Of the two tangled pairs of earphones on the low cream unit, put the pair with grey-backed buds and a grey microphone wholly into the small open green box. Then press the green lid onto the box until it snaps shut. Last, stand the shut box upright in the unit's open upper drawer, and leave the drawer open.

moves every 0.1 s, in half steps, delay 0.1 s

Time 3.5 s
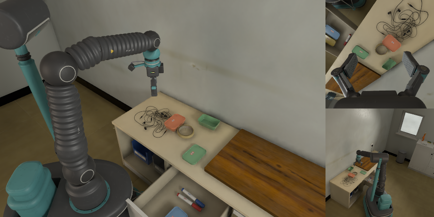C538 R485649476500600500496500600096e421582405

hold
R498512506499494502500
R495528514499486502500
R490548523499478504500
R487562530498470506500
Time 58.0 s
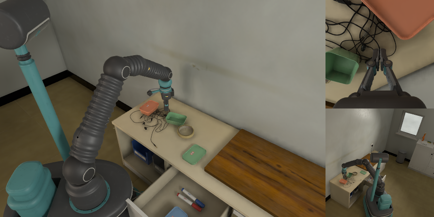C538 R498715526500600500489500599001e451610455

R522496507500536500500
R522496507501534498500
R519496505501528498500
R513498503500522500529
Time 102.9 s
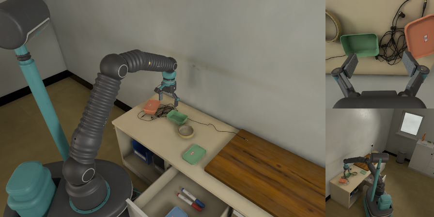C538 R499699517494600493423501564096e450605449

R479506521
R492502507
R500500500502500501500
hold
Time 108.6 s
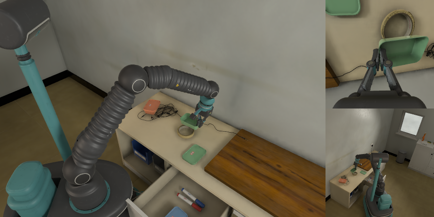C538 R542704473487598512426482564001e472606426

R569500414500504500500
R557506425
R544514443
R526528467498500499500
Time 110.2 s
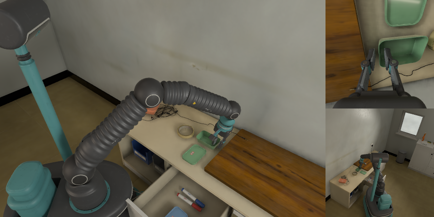C538 R560713451487598512427482566020e485614417

R465444536497498498500
R442462556494496498500
R428480568492496497500
R423488574492496497500
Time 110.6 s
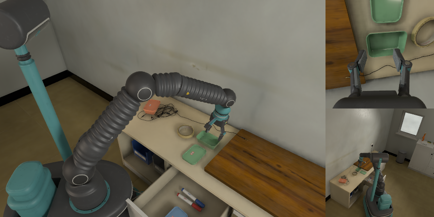C538 R554702457489599509426485566060e477608419

R423488574492496497500
R424490573492496497500
R423490574494496498500
R423490574494496498500
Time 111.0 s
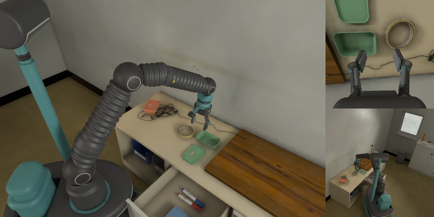C538 R537700473491600503424491564060e466602426

R424490573492496497500
R424488573494496495500
R424490573494496498525
R424498576494494498500
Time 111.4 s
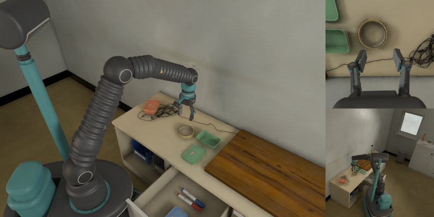C538 R521697488494600498422497562060e457600433

R429506576496492499500
R432516576496490502500
R437524572495490504500
R449524559498492503500
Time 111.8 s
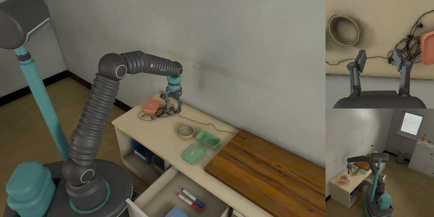C538 R506698504496600493419500558066e452601441

R464518543499494502500
R483508522
R494502508502498501500
hold
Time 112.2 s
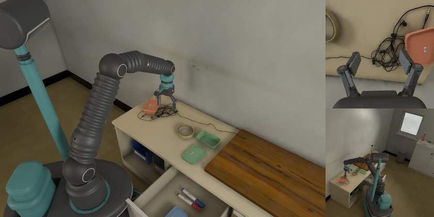C538 R498702514495599491416501554085e450604448

hold
R498504499501508498460
R498508499502518497460
R498514499504526495460
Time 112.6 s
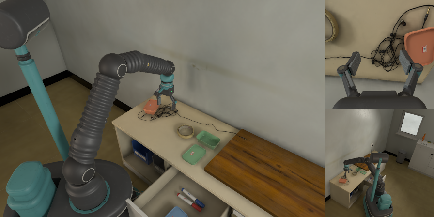C538 R498703514495600492417500556085e450604448

R497516498506530495460
R496518499506534495460
R496516499506534495465
R496518499505534494500
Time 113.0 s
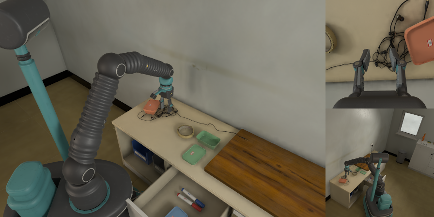C538 R497706514497600496431501572045e449603446

R497516498505534494500
R498520499502534497500
R497522498503532500500
R497526498500524500500
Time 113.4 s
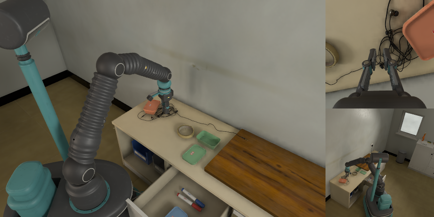C538 R496710514500600500451500587016e448602446

R498526499500514500500
R500532500500506500500
R500534500
R500524500
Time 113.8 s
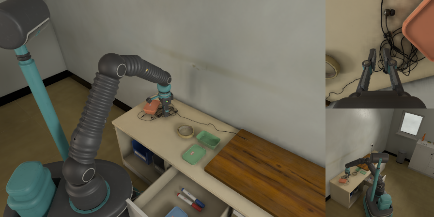C538 R496716513500600500462500592016e450604448

hold
R500500500500500500492
R500500500500500500484
hold
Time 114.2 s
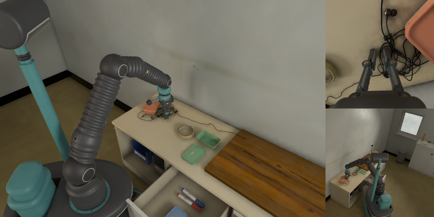C538 R496719513500600500462500592016e450605449

hold
hold
hold
hold
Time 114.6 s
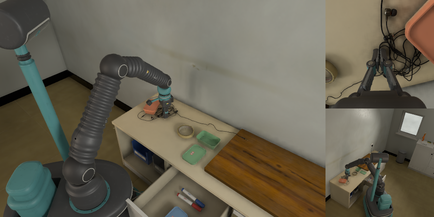C538 R496719513500600500462500592001e450605449

hold
hold
hold
hold
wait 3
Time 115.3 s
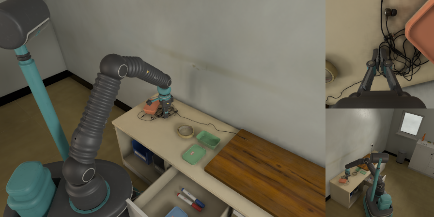C538 R496719513500600500462500592001e450605449

hold
hold
hold
hold
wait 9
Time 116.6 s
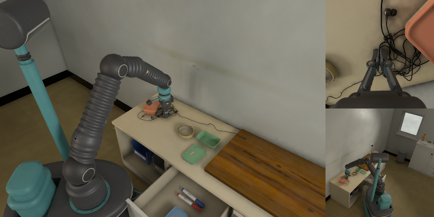C538 R496719513500600500462500592001e450605449

R501488486
R501476473500498500500
R500476467500490500500
R495488464500480500500
R494494455500474500500
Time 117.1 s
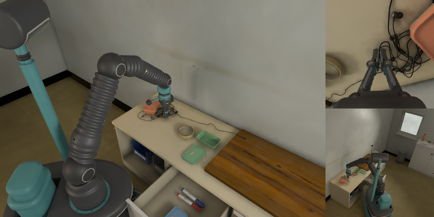C538 R496715509500600500459500591001e449602445

R493496450500468500500
R492498448499466502500
R490498447500466500500
R491498445500468500500
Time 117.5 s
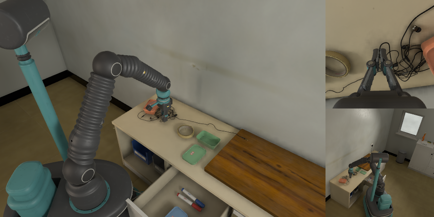C538 R495714499500600500440500580001e447598439

R491496450500468500500
R493496460497472500500
R496496469498480499500
R498500483500490500500
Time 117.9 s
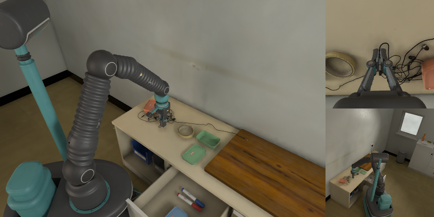C538 R493714489500600500424500565001e445594433

hold
R498500499
hold
hold
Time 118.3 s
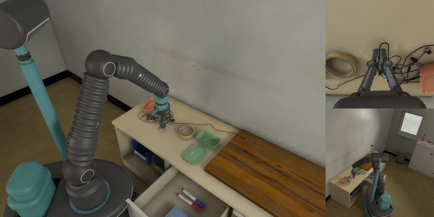C538 R493714487500600500421500561001e444593431

hold
hold
hold
hold
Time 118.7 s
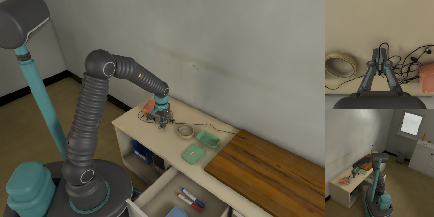C538 R492714487500600500421500561001e444593431

hold
hold
hold
hold
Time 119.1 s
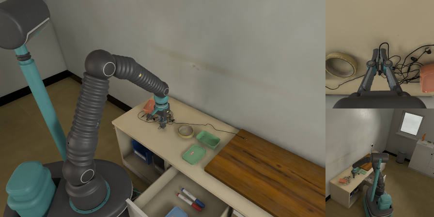C538 R492714487500600500421500561001e444593431

R500500500
hold
hold
hold
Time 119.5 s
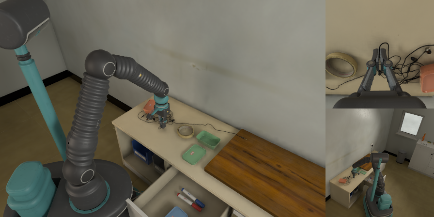C538 R492714487500600500421500561001e444593431

hold
hold
hold
hold
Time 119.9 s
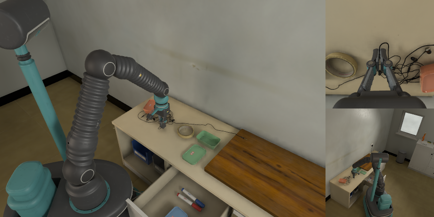C538 R492714487500600500421500561001e444593431

hold
hold
hold
hold
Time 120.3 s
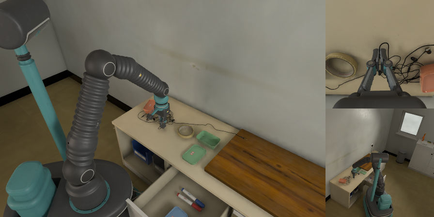C538 R492714487500600500421500561001e444593431

hold
hold
hold
hold
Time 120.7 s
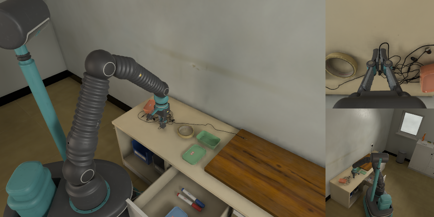C538 R492714487500600500421500561001e444593431

hold
hold
hold
hold
hold
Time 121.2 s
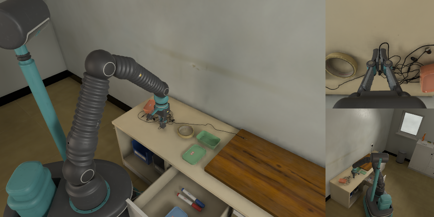C538 R492714487500600500421500561001e444593431

hold
hold
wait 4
R498514499
R498526496500500500539
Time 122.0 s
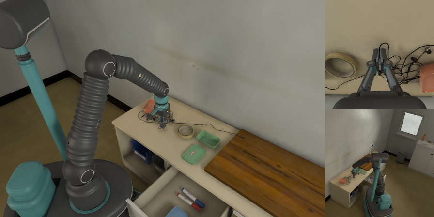C538 R492714487500600500421500561001e444593431

R498522496
R500506500
hold
hold
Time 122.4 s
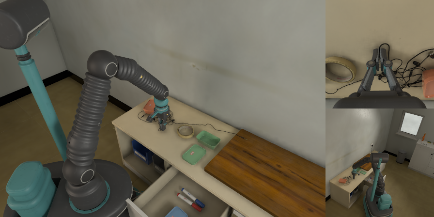C538 R492718486500600500421500561001e445594433

hold
hold
hold
hold
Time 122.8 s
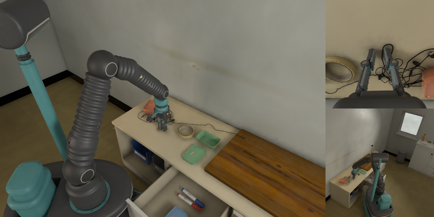C538 R492718486500600500421500561030e445594433

hold
R500496500
R502474504
R507452513499500502540
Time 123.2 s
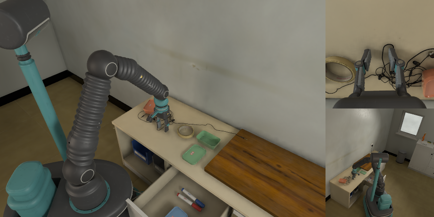C538 R492717486500600500421500561040e445594432

R515446539494496505540
R522456563488492509540
R521470564488492509540
R518480549491494505534
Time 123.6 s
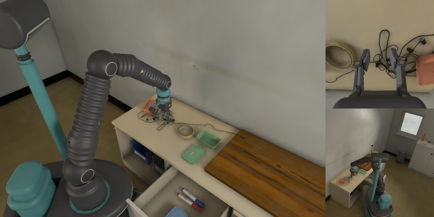C538 R495707494497600496419500559051e446595435

R509490527
R503498510
R500500500500500500500
R500500500
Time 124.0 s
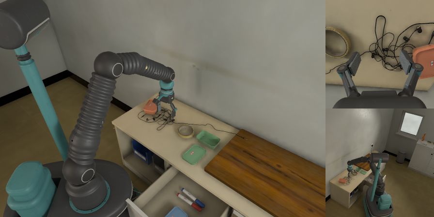C538 R497705501494599491418500557085e448599440

hold
hold
R493508482505500496460
R487518465510500493460
R482526451513500493460
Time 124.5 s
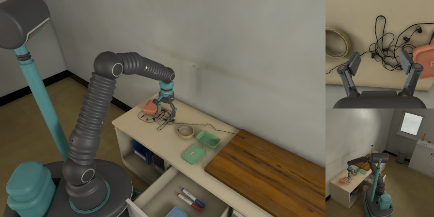C538 R497705500495600493418500557085e448598439

R481534453510500493500
R486538466
R493540482501500498460
R498538493500500500460
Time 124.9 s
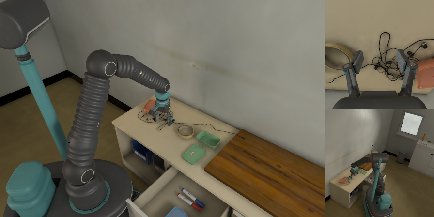C538 R493712491500600500418500557065e445594433

R500532497500500500468
R498518499
R500506500
R500504500500500500467
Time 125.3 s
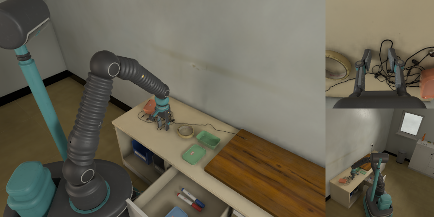C538 R493718490500600500418500557033e446596435

hold
hold
hold
hold
